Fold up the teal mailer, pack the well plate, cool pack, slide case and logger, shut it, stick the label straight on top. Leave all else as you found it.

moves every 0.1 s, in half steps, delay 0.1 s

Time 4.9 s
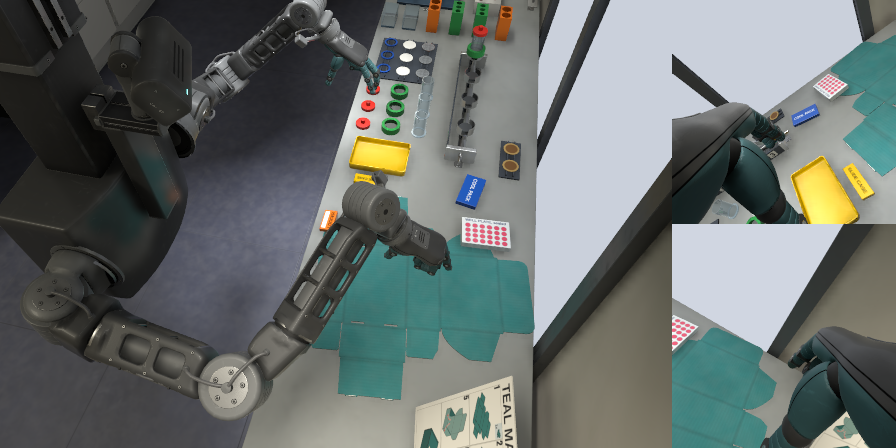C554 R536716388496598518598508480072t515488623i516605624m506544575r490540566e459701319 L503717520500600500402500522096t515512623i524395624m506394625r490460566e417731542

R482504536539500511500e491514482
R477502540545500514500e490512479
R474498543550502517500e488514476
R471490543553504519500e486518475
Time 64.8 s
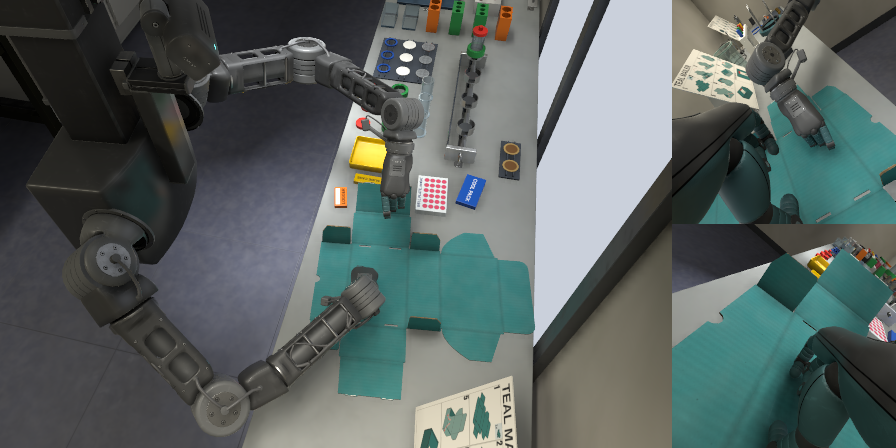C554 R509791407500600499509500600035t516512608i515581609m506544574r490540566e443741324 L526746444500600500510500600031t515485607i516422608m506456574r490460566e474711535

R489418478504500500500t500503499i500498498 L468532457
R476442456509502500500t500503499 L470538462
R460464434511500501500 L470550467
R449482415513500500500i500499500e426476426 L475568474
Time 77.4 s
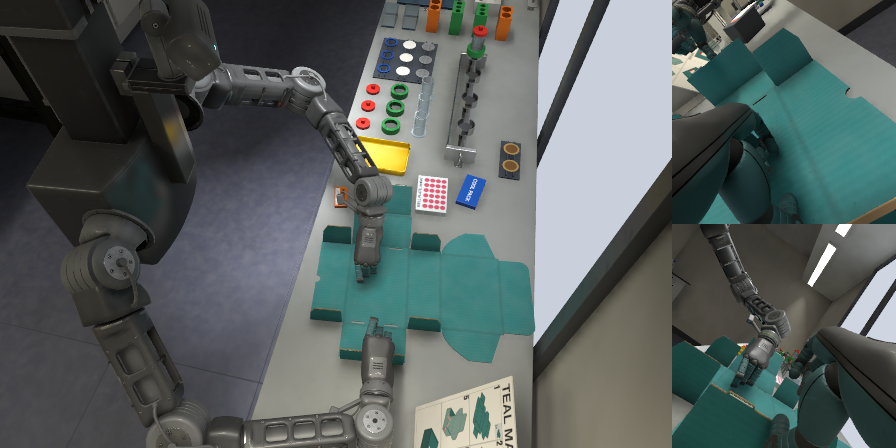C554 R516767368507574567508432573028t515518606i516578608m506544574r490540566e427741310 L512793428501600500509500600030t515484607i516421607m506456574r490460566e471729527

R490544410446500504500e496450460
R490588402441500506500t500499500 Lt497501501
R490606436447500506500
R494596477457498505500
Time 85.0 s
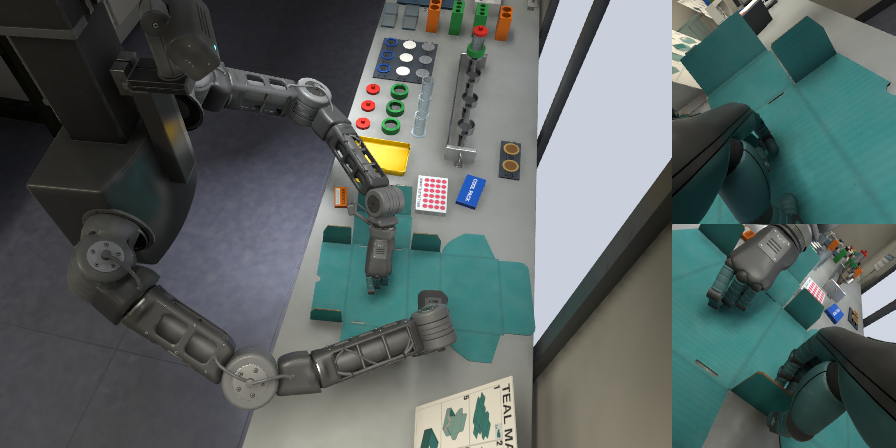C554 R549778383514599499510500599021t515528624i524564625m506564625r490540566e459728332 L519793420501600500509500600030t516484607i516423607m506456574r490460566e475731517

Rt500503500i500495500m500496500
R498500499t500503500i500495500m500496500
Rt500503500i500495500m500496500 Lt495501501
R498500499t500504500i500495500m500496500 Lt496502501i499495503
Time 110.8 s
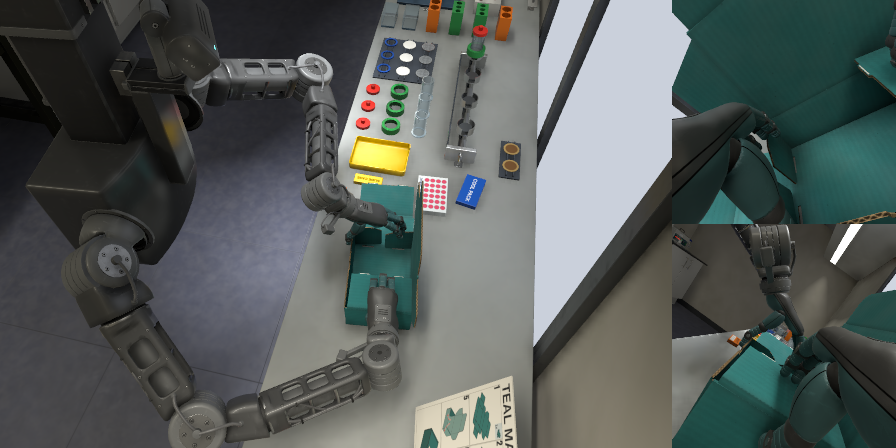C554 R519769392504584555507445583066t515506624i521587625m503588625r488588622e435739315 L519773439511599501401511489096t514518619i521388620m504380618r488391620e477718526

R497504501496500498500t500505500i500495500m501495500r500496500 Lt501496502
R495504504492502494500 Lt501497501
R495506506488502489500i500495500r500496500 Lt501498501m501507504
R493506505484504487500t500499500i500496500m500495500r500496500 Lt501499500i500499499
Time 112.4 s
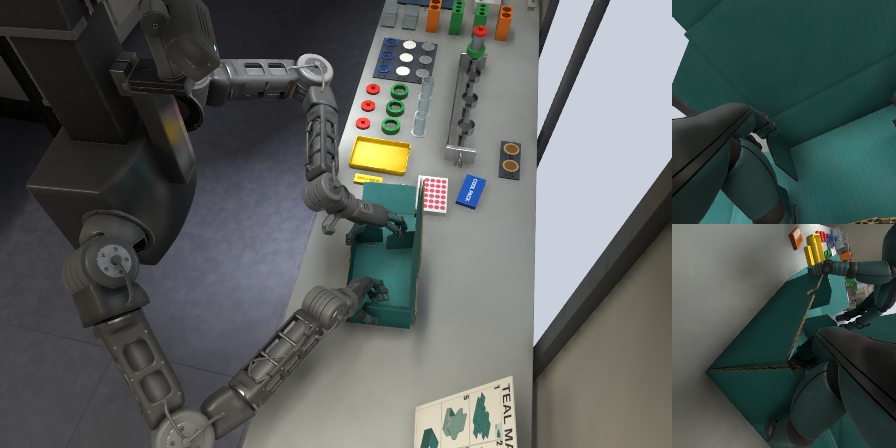C554 R518781393557581489513504599042t515518624i521574625m504576625r488573622e430735308 L519773439510599501401510489096t514520619i521386620m503378618r488391620e477718526

Rt500499500m500501500
Rt500499501
Rt501499500m500501500
R496512503499500497500t501502500i500499500
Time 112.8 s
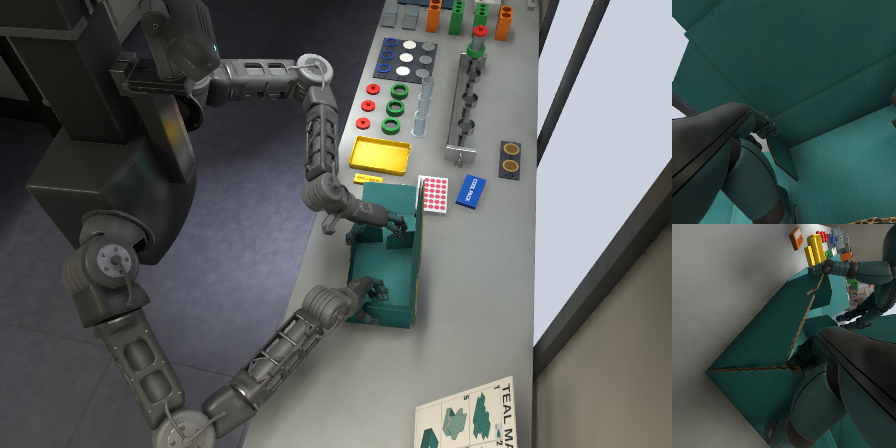C554 R518781393557582490512504599046t514516624i521575625m504577625r488573622e431735308 L519773439510599501401510489096t514520619i521386620m503378618r488391620e476718526

R497512501501500498500t502507499i500497500m500499500
R496510495504500497500
R495510493505498498500
R495508493505498498500t501503500
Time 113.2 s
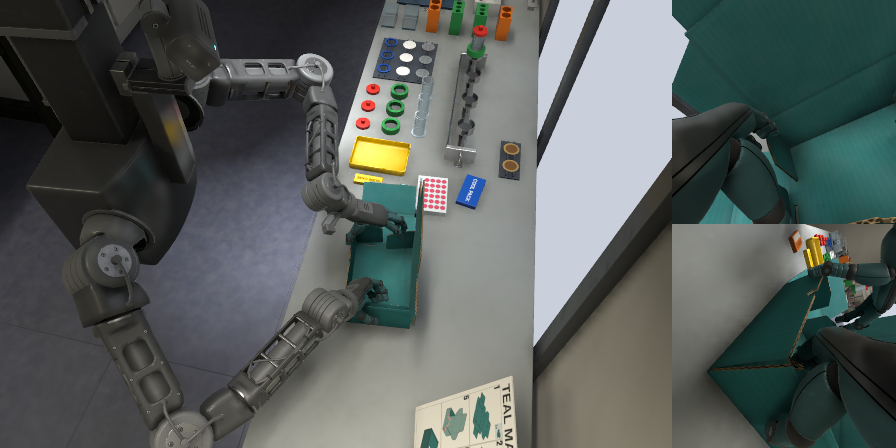C554 R518782393558581493510501599041t515520624i520574625m504577625r488573622e429734306 L519773439510599501401510489096t515520619i521386620m503378618r488391620e476718526

R497504492505498498500t501506500i500494500m500497500r500497500
R497502492t500506499i500493499m500496499
R498502490503498499500t500508499i500492499m500495499r500496500
R498502490503496499500t500508499i500491498m500496499r500497500
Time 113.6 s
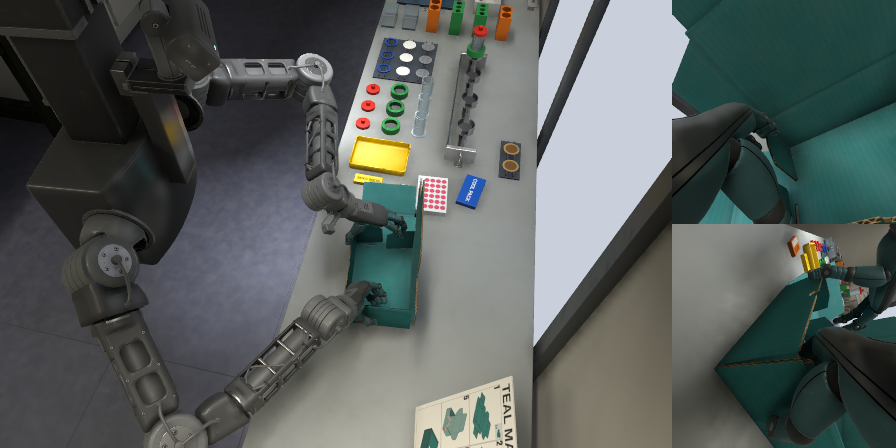C554 R517782392559581496509498600035t515523623i520573625m504574625r488570622e428734305 L519773439510599501401510489096t515520619i521386620m503378618r488391620e476718526

R498502490504496500500t501508499i500490498m500497500
R498502490t501507499i500488498m500497500r500498500
R498502490502498501500t501508498i500486497m500497500r500498500
R497502489503498499500t501509498i500485497m500496500r500498500
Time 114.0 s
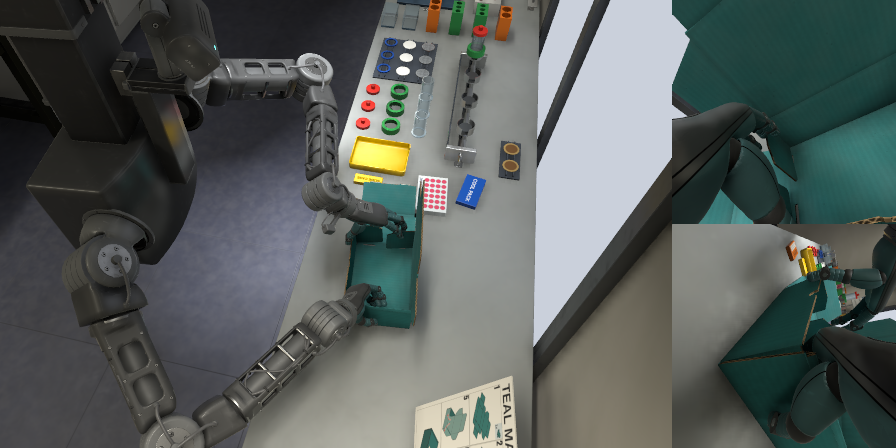C554 R517782391559581500507496600028t515528623i521572626m504570624r488567622e427733304 L519773439510599501401510489096t515520619i521386620m503378618r488391620e476718526

Rt501510498i500485496r500498500
R497502492499500502500t502510498i500483496m500496499r500498500
R499502493t502511497i499482495m500495498r500498500
R499502493497502501500t502512497i499482495m500494498r500498500
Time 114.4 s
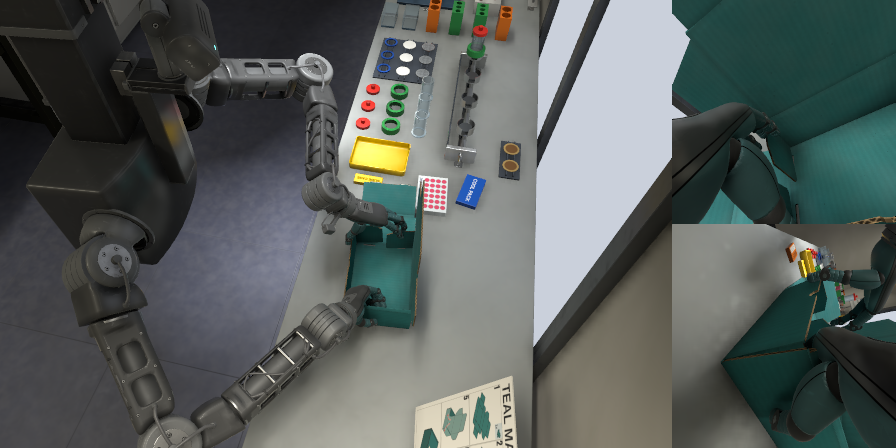C554 R517783390559581501506495600023t514531623i521570625m504567624r488565622e426732303 L519773439510599501401510489096t516520619i521386620m503378618r488391620e477718526

R499504493496504500500t503513497i499482495
R499504493493504501500t503514497i499482495m500495499r500498500
R498504495492506503500t504515496i499481495m500494499
R500504496492506503500t504516495i499480494m500493498r500498500
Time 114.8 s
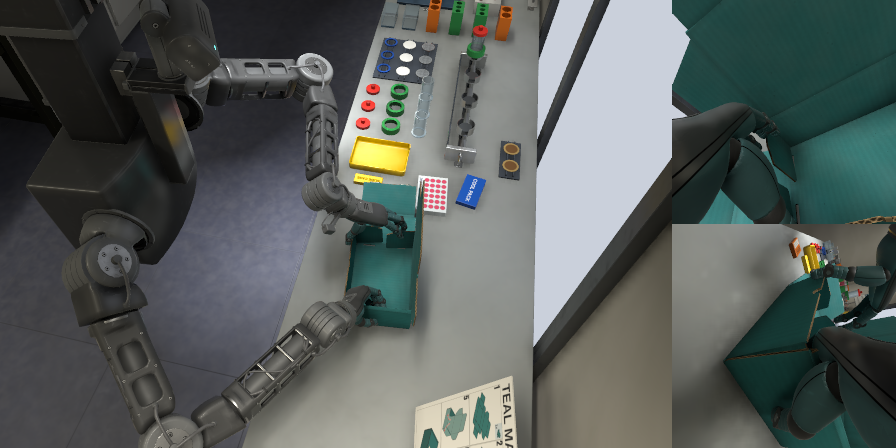C554 R517783389559581496509498600018t513534623i521567625m504565624r488563622e426732304 L519773439510599501401510489096t516520619i521386620m503378618r488391620e477718526

R500504496493504501500t505518494i500479493m500492498r500497499
R501504494494504499500t505519494i500479493
R500504496496504500500t506520493m500493498r500497500
R500506496t506521492i498479492m501492497r500496499
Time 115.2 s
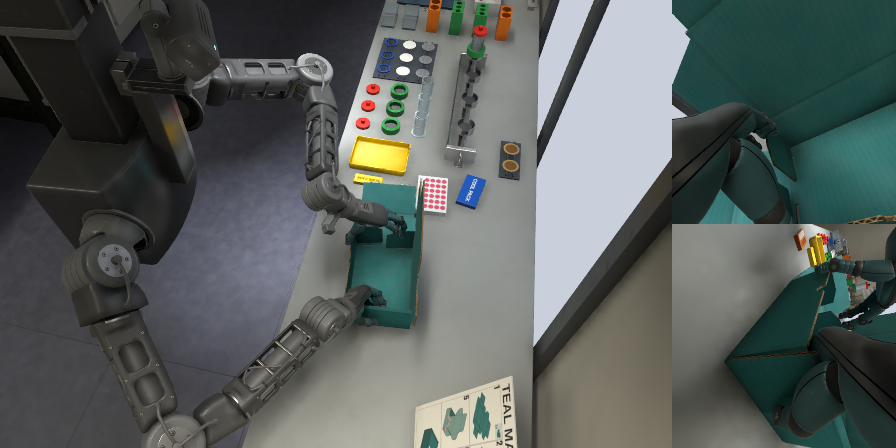C554 R517783389559581491512503599013t513535623i522563625m504562624r488561622e427733305 L519773439510599501401510489096t516520619i521386620m503378618r488391620e477718526

R498510495t506522491i498478491m501492497r500496498
R499516493502498501500t507524490i498478491m500492497r500495498
R499520493504498502500
R499524493506498501500t508525490i499479491m500492497r500497499
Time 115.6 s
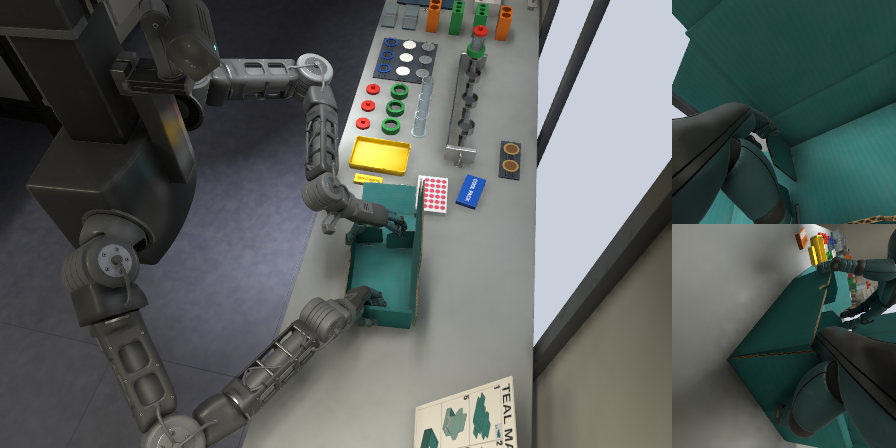C554 R517784389559581492511501599007t512537622i519559624m504559623r487558621e427734305 L519773439510599501401510489096t515520619i521386620m503378618r488391620e477718526

R500528496504498502500
R500532496t507528487i501483493r501497499
R498538495t507530486
R498542495
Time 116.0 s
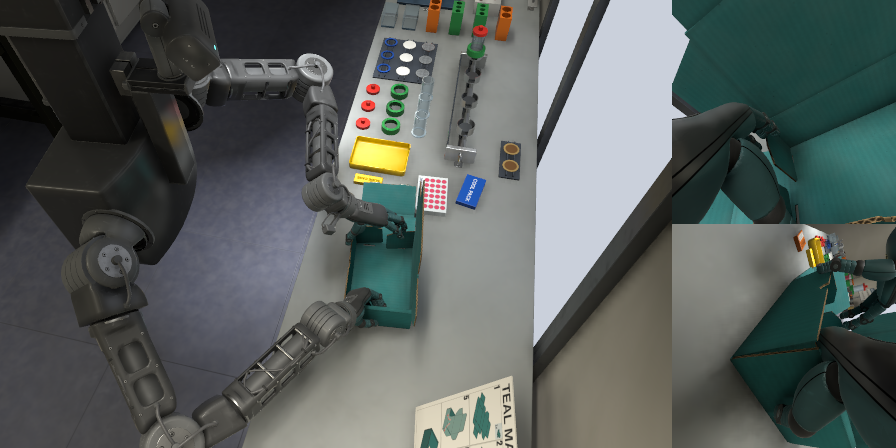C554 R517785389558581494511500599004t511537622i519555623m504556622r488556620e427734305 L519773439510599501401510489096t515520619i521386620m503378618r488391620e476718526

R497544496
hold
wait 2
Rt504517494i500492497m500498500r500499500
R498544495t500502500i500499500m500499500r500499500
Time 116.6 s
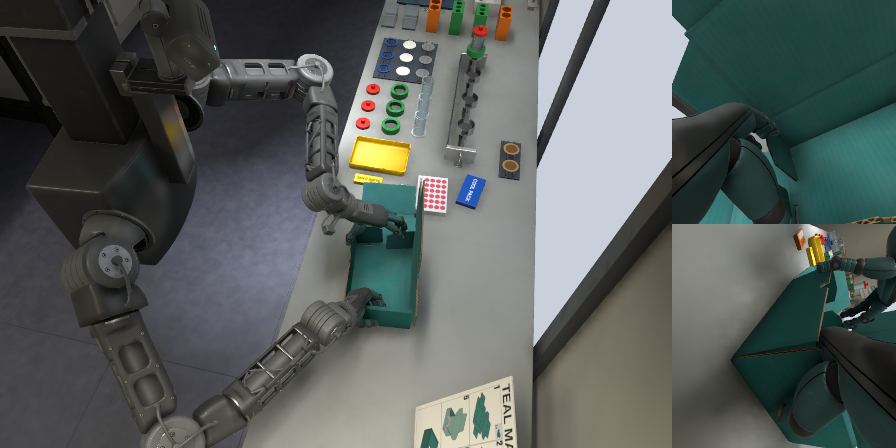C554 R517785389558581493512500599004t511537622i520555623m504556622r488556620e427734305 L519773439510599501401510489096t515520619i521386620m503378618r488391620e476718526

Rt500498500i500502500m500502500r500502500
R498542495t500497500i500504500m500504500r500505500
Rt502492500i500511501m500511501r500512501
Rt504477501i500524502m500518502r500519501
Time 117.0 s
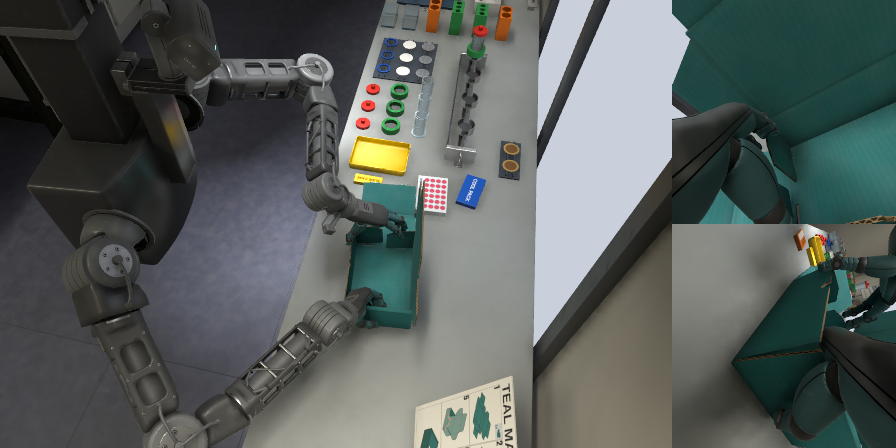C554 R518786389556583494511500599012t510532623i520558623m504559622r488559620e427734305 L519773439510599501401510489096t516520619i521386620m503378618r488391620e476718526

Rt506467500i501528502m500523503r500523502
Rt503478501i501522501m500519502r500517501
Rt501491500m500515501r499514500
hold
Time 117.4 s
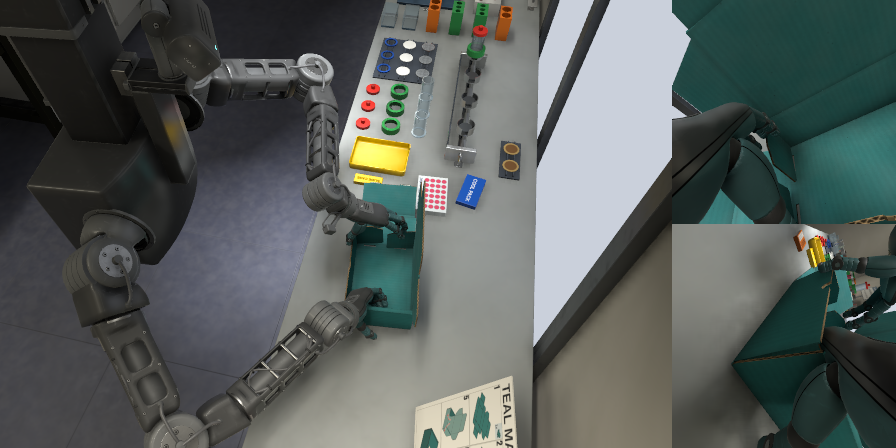C554 R518787389555583494511500599068t515503624i520587626m504583626r488583622e428734305 L520773439510599501401510489096t516520619i521386620m504378618r488391620e476718526

hold
R494536490
hold
R494536490
R494530490
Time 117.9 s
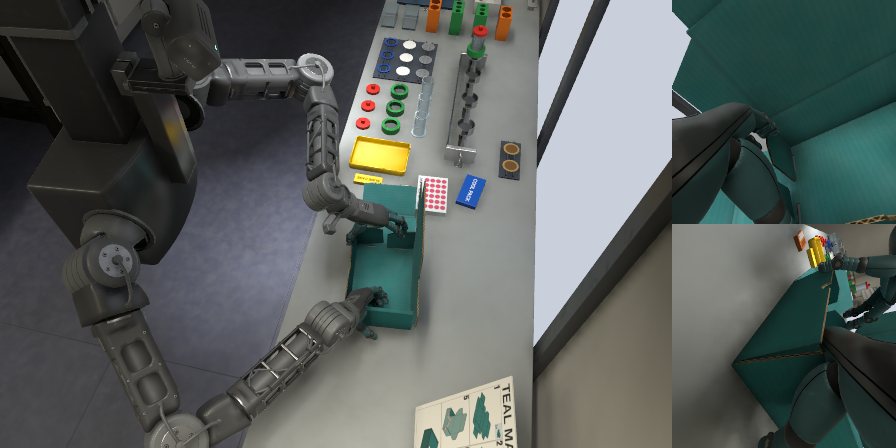C554 R518787389555583494510500599070t514504624i521589626m504589626r487589622e428734306 L520773439510599501401510489096t516520619i521386620m504378618r488391620e477718526

R494518490
R494506490
R495494493
R498486495503498499500
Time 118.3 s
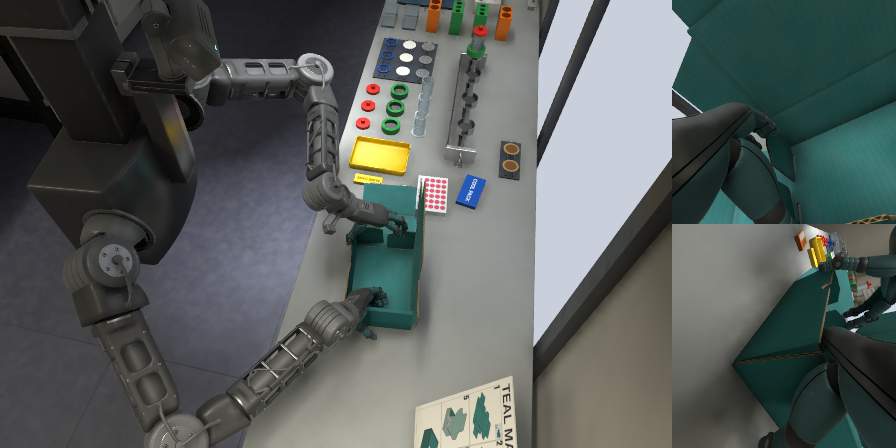C554 R518786389556583493511501599070t514504624i521589626m504589626r487589622e427733305 L520773439510599501401510489096t516520619i521386620m504377617r488391620e477718526

R504484500503498515500
R511486505503500529500
R512490511504500540500
R511496510504500545500
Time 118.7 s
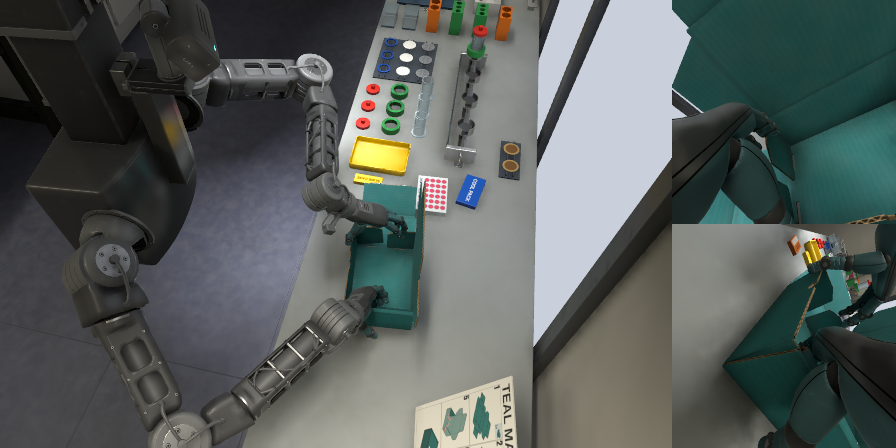C554 R518784389546589495510500599071t514504624i521590626m504589626r487589622e431732306 L519773439510600501401510489096t515520619i521386620m504376617r488391620e477718526

R510500507504500540500
R505508507503500529500
R503518504501500516500
R499526502
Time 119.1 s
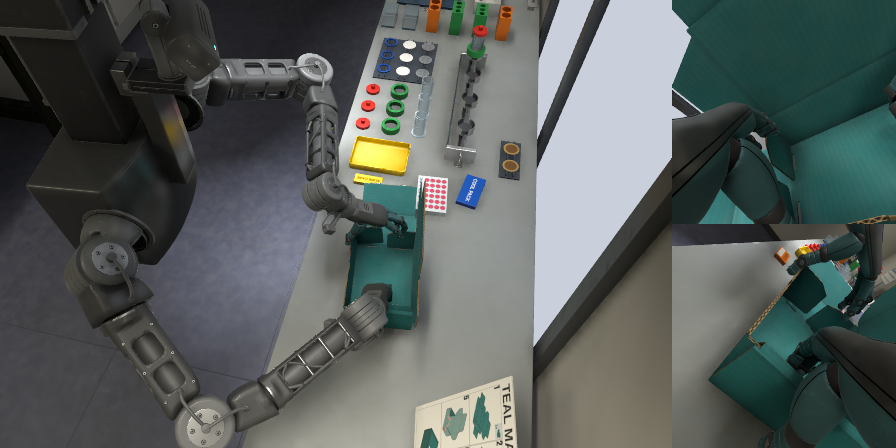C554 R519784391520598498510500599071t514504624i521589626m504589626r487589622e441731313 L519773439510600501401510489096t515520619i521386620m504376617r488391620e476718526

R498528499
R498524499
R498516499500500500500t501501500
hold
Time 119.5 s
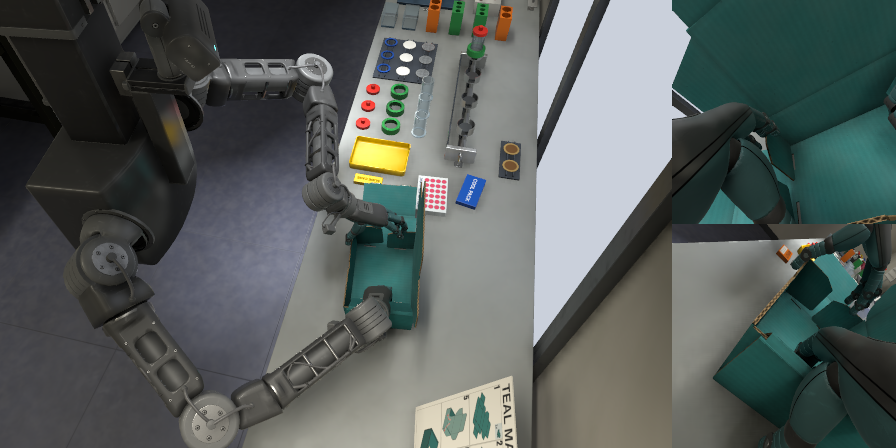C554 R520788391517598499510499600071t514504624i521589625m504589626r487590622e441733314 L519773439510600501401510489096t515520619i521386620m504376617r488391620e477718526

hold
L494494503e503488504
L491476504
L494464508500512504500m500506502r500493496
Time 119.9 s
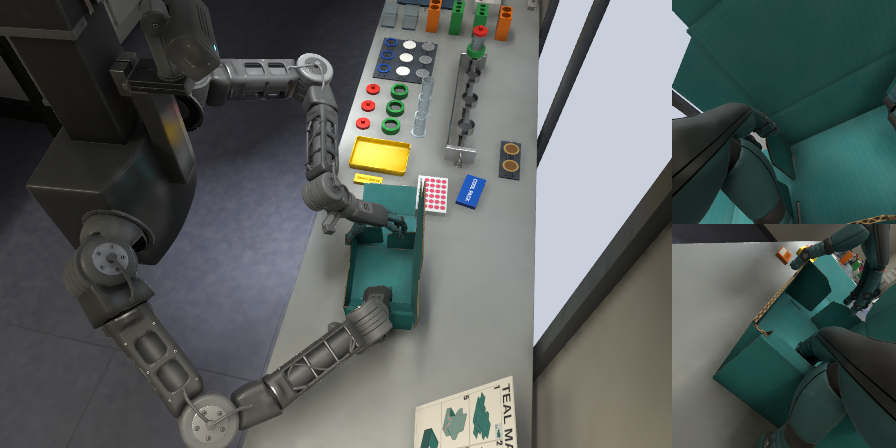C554 R520788391517598500510498600070t515504624i521589625m504589626r487590622e441733314 L519773439509600501401509489096t515520619i521386620m504379619r488391620e477717527

L496464512499528502500t500501499i500499499
L500468522497548501500
L503474529496564498500
Ri501500500 L503480533496572498500
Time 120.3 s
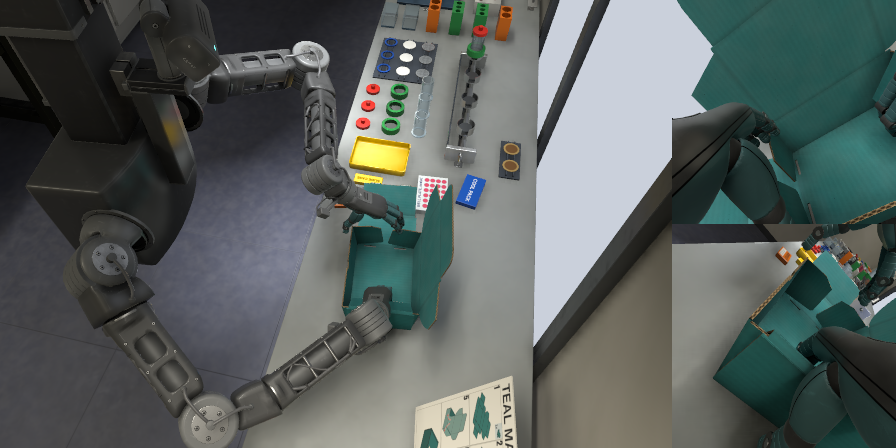C554 R520788391517598500510498600070t515504624i521589625m504589626r487590622e441733314 L518765441508600499401508509096t515520618i521386619m504386621r488385617e473712535

Ri501501500 L504482531496574498500e445458573
L504480531496574498500
R496514498 L504480531496572498500e459458544
L506482528495566497500e471464530
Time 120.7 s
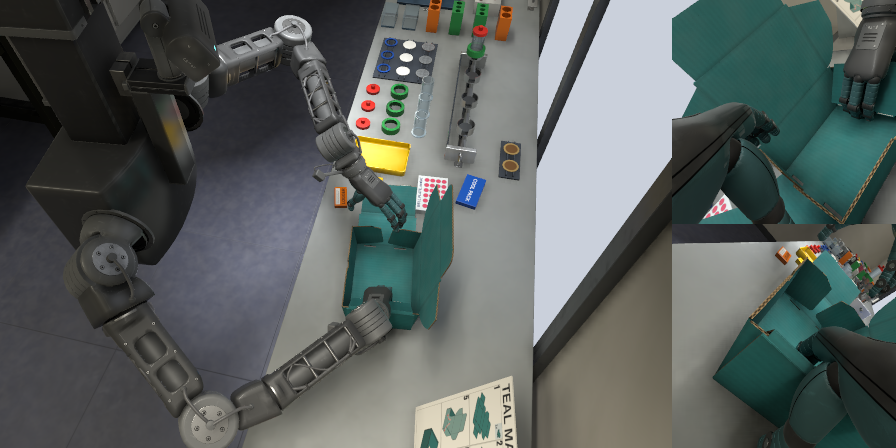C554 R520788391517598500510498600070t515504624i521589625m504589626r487590622e441733314 L519761448507600493420510559096t515520618i521385619m504386621r488384616e462704550

L507484526495558497500e482476518
L506486523496554498500e491488509
L504484522499554497500e496506503
L503484524499556497500e503524495
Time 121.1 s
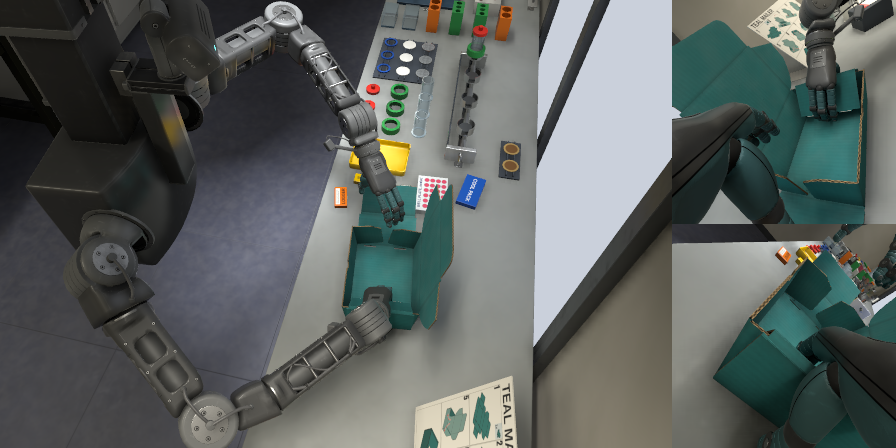C554 R520788391517598500510498599070t515504624i521589625m504589626r487590622e441733314 L520757453504599487453513587096t515520618i521385619m504385621r488384616e458699554

L502486526496562498500e511528488
Ri501501501 L506482528496570498500e523524478
L504484522496558498500e525512477
L501492512498530499500e513504489
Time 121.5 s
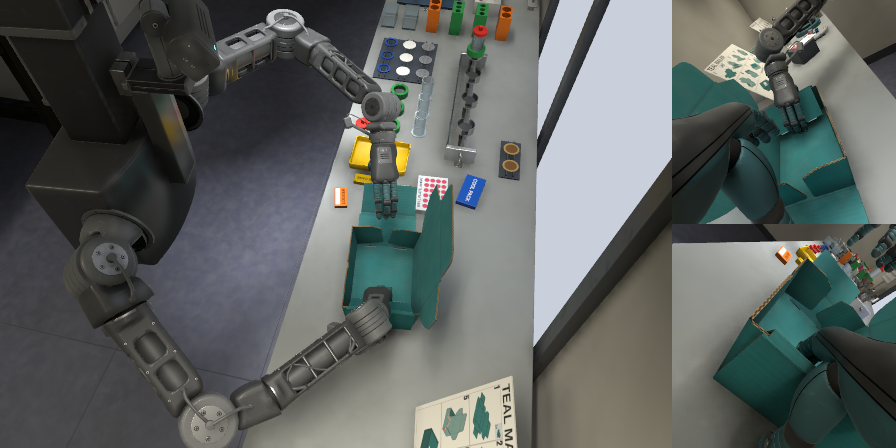C554 R520788391517598500510498599070t515504624i521589625m504589626r487590622e441733314 L521753458500599484497516599096t515520618i521385619m504386621r488384616e460704552

Ri500501501 L498498504
hold
hold
Ri500501500
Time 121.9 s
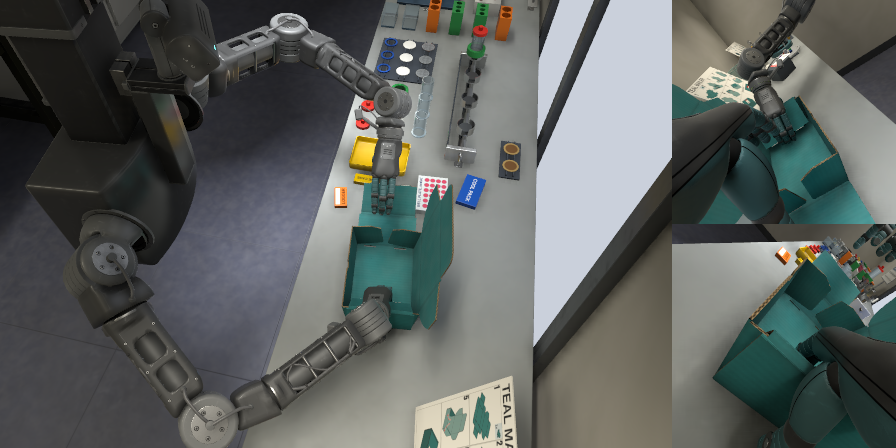C554 R520788391517598500510498599070t515505624i521589626m504589626r487590622e441733314 L522752459498599483510517598096t515520618i521385619m504385621r488384616e462704551

Li500501501
Lt500499502i500503502m500501501r500501501
Lt500495503i500505503m500503502r500503502
Ri501501499 Lt500493504i500507504m500506503r500506503
Lt500492504i500506504m500507504r500507504
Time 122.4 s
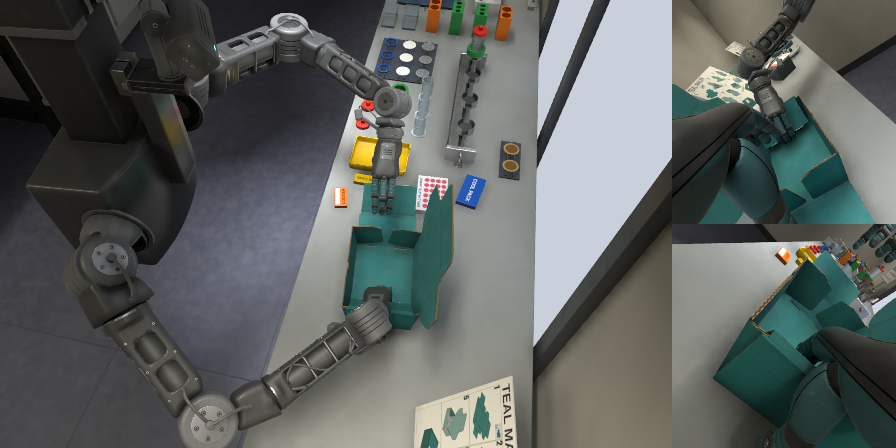C554 R520788391517598500510498600070t515505624i521589626m504589626r487590622e441733314 L522752459498599483510517598096t515518620i521389621m504387622r488386618e462704551

Lr500506503
Ri501501500 Lt500498501
hold
Ri501501501
R495510504494500495500t500506500i500493501m500495500r500495500 L498504495500500496500
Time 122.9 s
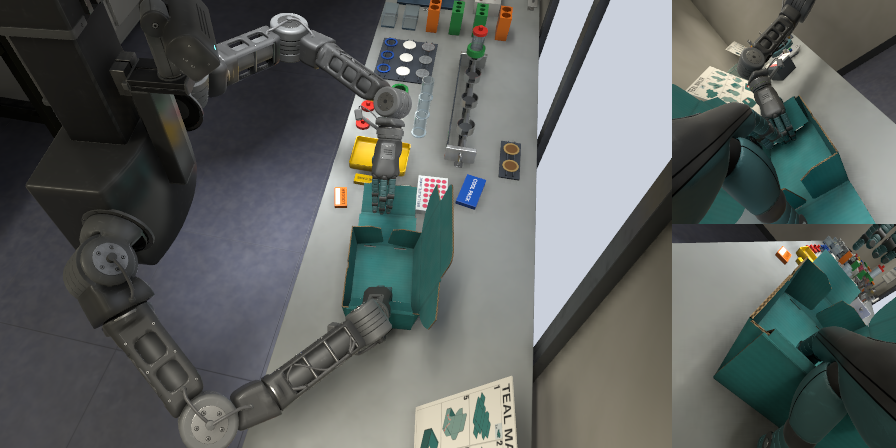C554 R520788391517598500510498599070t515505624i521590625m504589626r487590622e441733314 L522752459498599483510517598096t515512623i521395625m504393625r488393621e462704551

R495504511490502481500i500497501 L500512482505500487500
R492498516487504473500t500501500i500499500m500495500r500495500 L501518471508498480500
R491494518487504469500m500495500r500501500 L502518465508498475500
R493488514490504468500t500513500i500491500m500497499r500499500 L504516466508500475500
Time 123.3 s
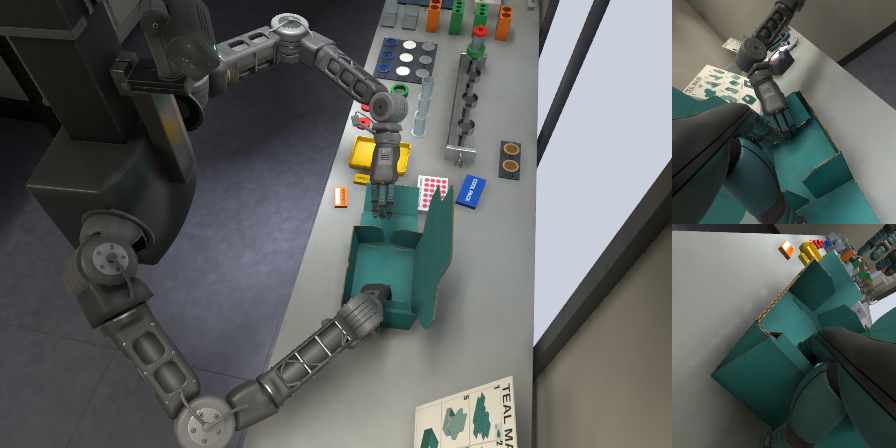C554 R519787393528596496511501599063t515508624i521588625m504585626r487587622e439733313 L522754456507599486510513599096t515513623i521395625m504393625r488393621e462704550

R495486506492502467500t501529496i499483499m500494498r500498500 L504518466508500475500
R496486500496502469500t503540491i499476498m500491498r500495500 L505518464508498475500
R497488496497502471500t502525494i499482498m500490498r500495500 L503518463508498475500
R496490498499500477500t502518496i500483498m500491499 L503514472507500479500
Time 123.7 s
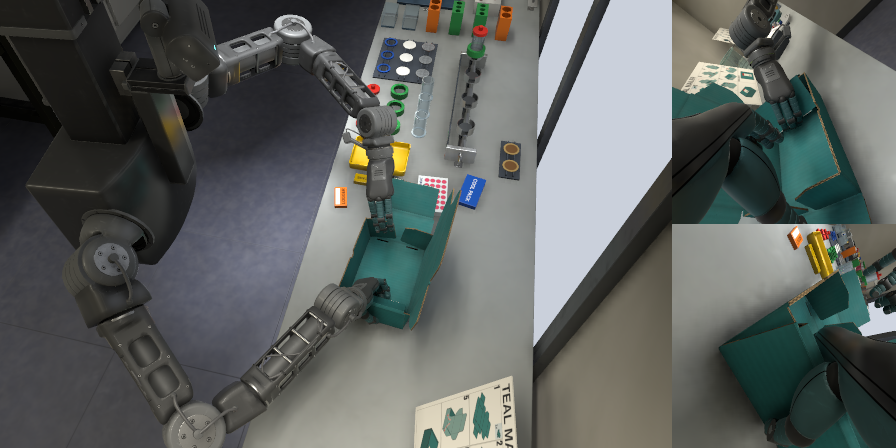C554 R519784394549587490514504599045t515521623i521582625m504580625r487585622e435733310 L524758449525597493511504599096t515513623i521395625m504393625r488393621e465704548

Rt502510498i500488499m500494499r500498500e491496491 L501506485
R500498500500500496500t502506499i500492500m500496500r500498500
Rt501503500i500495501m500497500 L502500501
Rt501502500i500497501m500498500
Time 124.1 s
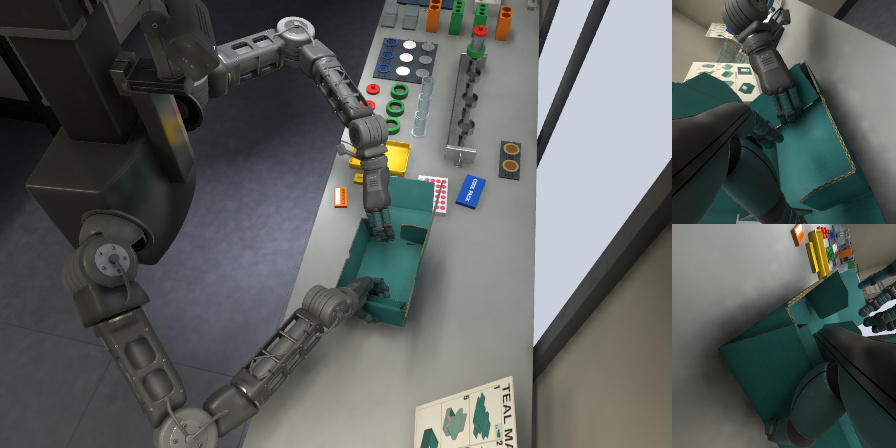C554 R519783394558581488514504599045t515519624i521580625m504579625r487581622e432733308 L525759445534594496511500599096t515513623i521395625m504393625r488393621e466704546

Rt501501500i500497500m500499499 L500502496501502503500t500484502i500511501m500511500r500512500
Rt501500500 L506502483503506508500t500483502i500512501m500512500r500513500
Ri500497499 L512500472503508513500i500512500m500511500r500512500
Rt501501500i500498500m499499500 L514500469503510513500t500491500i500509500m500511500r500513500
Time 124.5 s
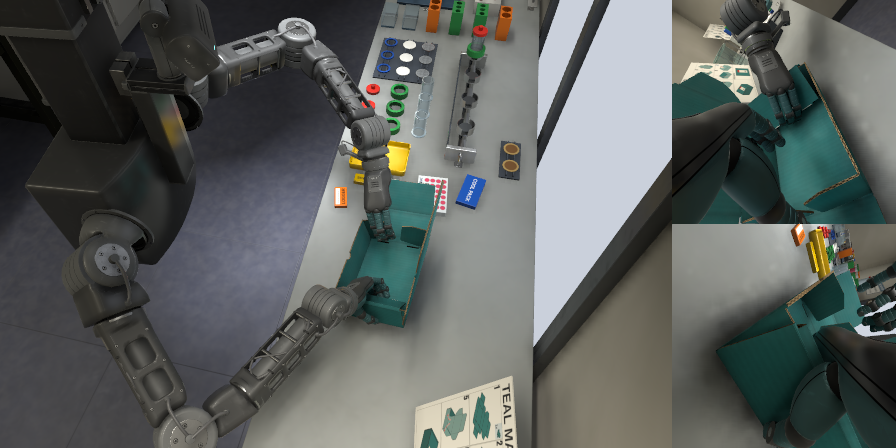C554 R519783394558581488514504599049t515516624i521581625m504579625r487580622e432733308 L525760443530595496514500599078t515498625i521406626m504404625r488404621e470705542

Rt500501500 L512502468503510513500t500491500i500511500m500512500r500513500e532498460
Ri500499500 L511502470504510513500t500490500i500511500m500512500r500512500
L513502471504510513500t500491500i500510500m500512500r500511500
Rt500501500 L514502469502510514500t500492500i500504500m500505500r500505500
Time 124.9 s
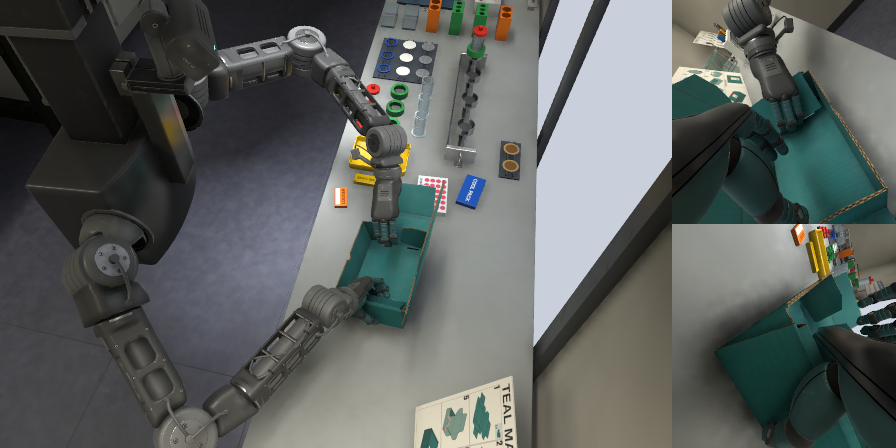C554 R519783394558581488514504599051t515515624i522582625m504580626r487580622e432733308 L527760437522598496520499598057t515489625i521418626m504416626r488418621e475705536

L511504470502510514500t500499500i500505500m500505500r500505500
L509508473503508511500t500497500m500504500r500502500
L508516480503506508500t500498499m500502499
L506526488502504505500t500490498i500506499m500504499
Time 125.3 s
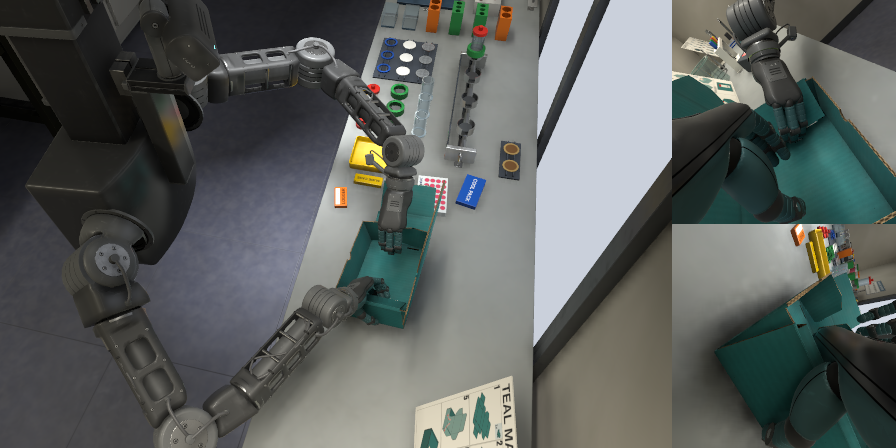C554 R519783394558581488514504599051t515515624i522582625m504580626r487580622e432733308 L529761431511599497528500596045t515484625i521424626m504424626r488425621e480707526

L504534493500502504500t500499500i500501500m500501500
L499538497t500501500
Rt499501500m500499500 L498542499
L500544500
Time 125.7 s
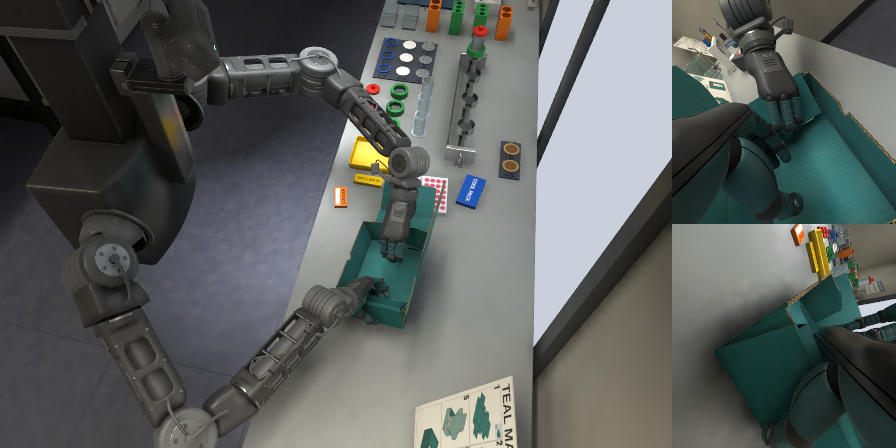C554 R519783394558581488514504599051t515515624i522582625m504580626r487580622e432733308 L529769429508600497529500596039t515480624i521426626m504426625r488425621e481711522

L501542498e498514495
L500542500e501508494
L501538503e498514495
L500532500e498514495
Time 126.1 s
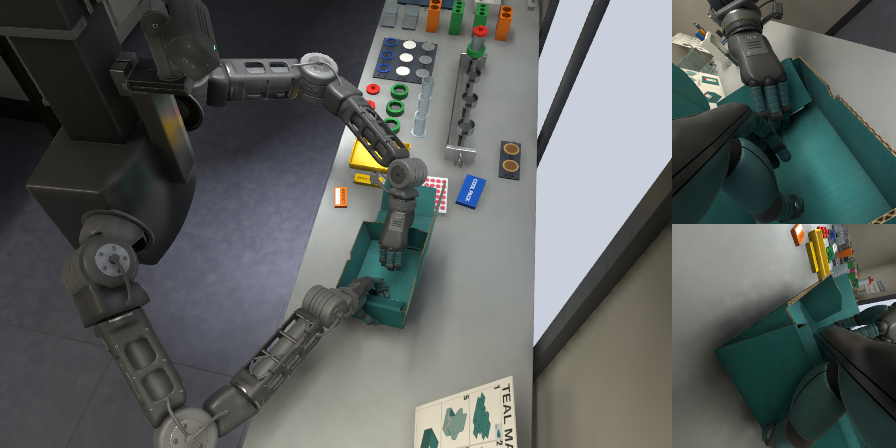C554 R519783394558581489514504599052t515515624i522582625m504580626r487580622e432733308 L530778429508600497529500596040t515481624i521426626m504426625r488425621e481714520

L500528500
L500524500
L500524500
L500524500
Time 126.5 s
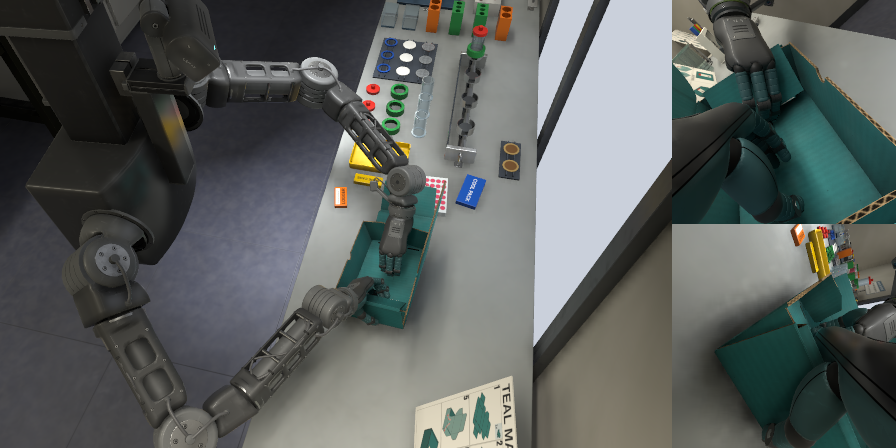C554 R519783394558581489514504599052t515515624i522582625m504580626r487580622e432734308 L530783429508600497529500596040t515481624i521426626m504426625r488425621e480716519

L500524500
L500526500
L501524503
Rt499504500i500496501m500496499 L501522503
